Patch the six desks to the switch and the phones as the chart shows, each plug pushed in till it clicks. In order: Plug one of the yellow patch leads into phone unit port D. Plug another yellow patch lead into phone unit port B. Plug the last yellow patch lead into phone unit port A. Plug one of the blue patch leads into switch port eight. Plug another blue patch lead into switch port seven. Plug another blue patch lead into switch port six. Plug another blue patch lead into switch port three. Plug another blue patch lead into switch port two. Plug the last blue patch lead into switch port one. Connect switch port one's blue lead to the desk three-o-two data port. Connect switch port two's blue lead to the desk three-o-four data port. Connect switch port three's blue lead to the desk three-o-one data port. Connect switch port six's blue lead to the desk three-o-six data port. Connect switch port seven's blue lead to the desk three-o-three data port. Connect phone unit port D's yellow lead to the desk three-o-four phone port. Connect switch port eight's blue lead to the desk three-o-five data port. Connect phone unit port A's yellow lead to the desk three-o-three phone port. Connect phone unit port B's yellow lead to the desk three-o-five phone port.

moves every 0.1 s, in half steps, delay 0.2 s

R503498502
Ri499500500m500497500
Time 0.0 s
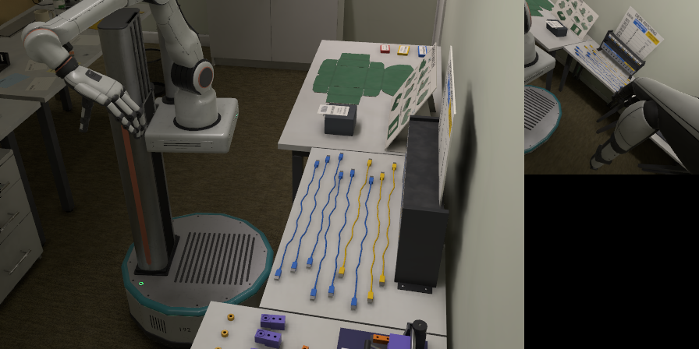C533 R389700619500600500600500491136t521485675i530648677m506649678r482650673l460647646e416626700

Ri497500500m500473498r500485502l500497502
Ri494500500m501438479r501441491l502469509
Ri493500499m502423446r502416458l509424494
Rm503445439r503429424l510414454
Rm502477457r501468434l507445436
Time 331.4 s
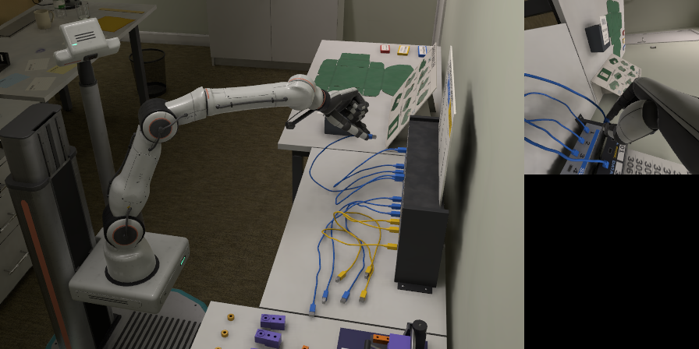C533 R576736664573565480525501597000t521551676i523580678m509565589r486561579l469560572e423694616

Rt503516495i503484494
Rt502510497i502490497
Rt501508498i501492498
Rt501508498
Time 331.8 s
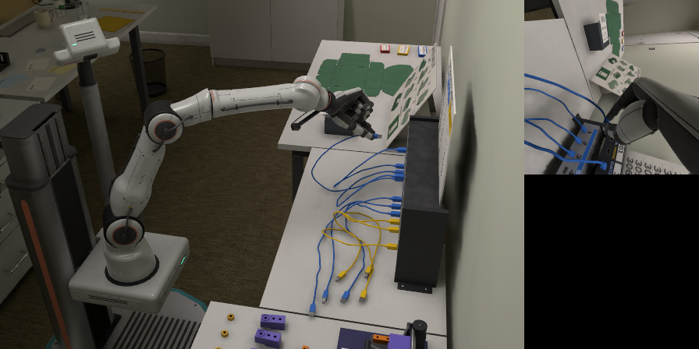C533 R579736664574565482524500597000t522551676i523580678m509565589r486561579l469560572e427696616

R507498497i501491497
R523498493503500499500
R545500488
R565498484504500498500t501510497i501491497
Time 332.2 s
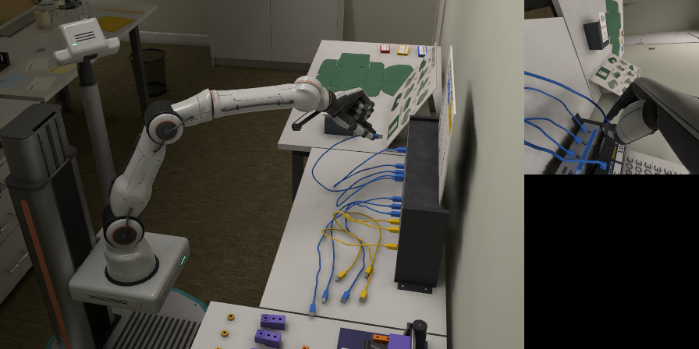C533 R580736663574564482524500597001t522550676i523580678m509564589r486561579l469560572e427696616

R565498484505500496500t502512496i502489496
R551498487505500496500t502514496i502487496
R529496492t502515495i503485495
R510496495t502517495i503483494
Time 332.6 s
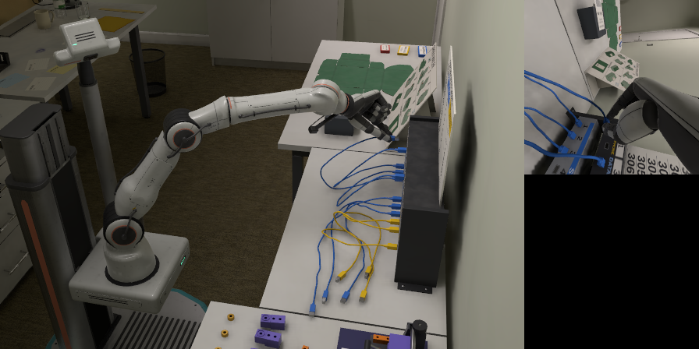C533 R593736661574565483524497597001t522550676i523580678m509565589r486561579l469560572e439703617

Rt502515495i503484494
Rt501509498i501490497
R498496499t501508498i500492497
hold
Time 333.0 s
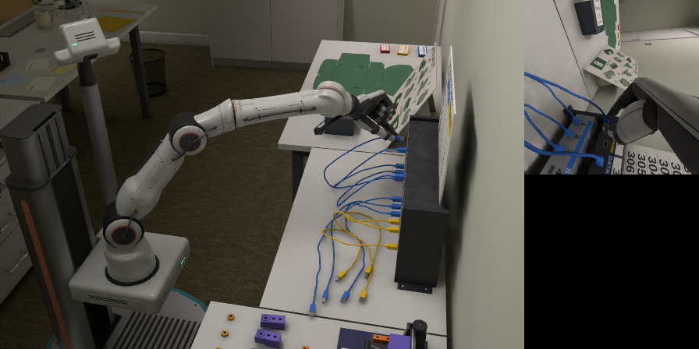C533 R596736660575564484524496597000t522551676i523580678m509565589r486561579l469560572e443706617

hold
R504496498500502500500
R509494496502504501500
R510496495
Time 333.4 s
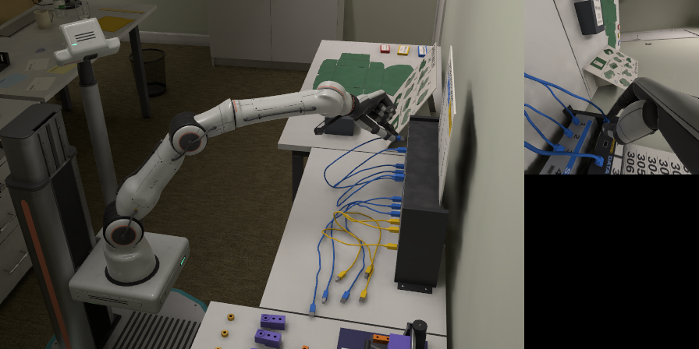C533 R597736660575564484524496597001t522550676i523581678m509565589r486561579l469560572e443706617

R508498495
R508498495
R507496497
Rt501510497i501491497
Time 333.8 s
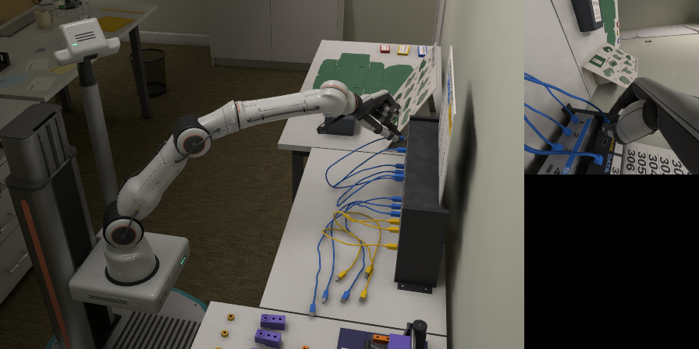C533 R599736659574565483526495596001t522550676i523581678m509565589r486561579l469560572e445708617

R502500497t501512496i502489496
Rt501514496i502487496
Rt501515495i502485495
Rt502517494i503483494
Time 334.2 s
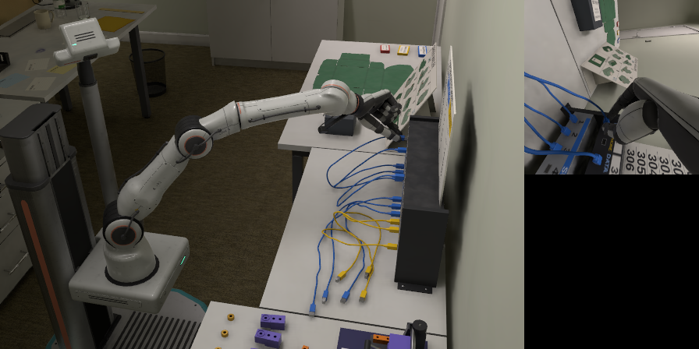C533 R600736659574565483526495596001t522551676i523581678m509565589r486561579l469560572e447709617

R501500498t502519494i504480493
R504500498t502518494
R507500497i503480493
R508500495t501518494
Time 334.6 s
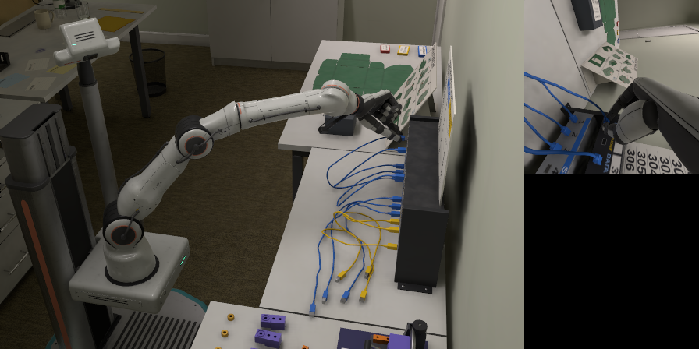C533 R600736659574565483526495596000t523551676i524581678m509565589r486561579l469560572e447709617

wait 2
R505502496
R506502494
R509502494
hold
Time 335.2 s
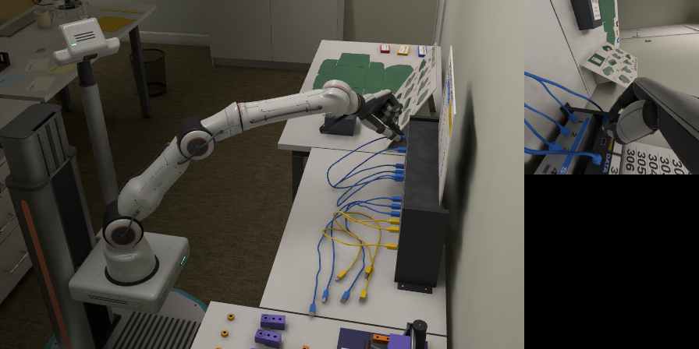C533 R601736659574565483526495596000t523551676i524580678m509565589r486561579l469560572e448711618

hold
hold
hold
R502502497
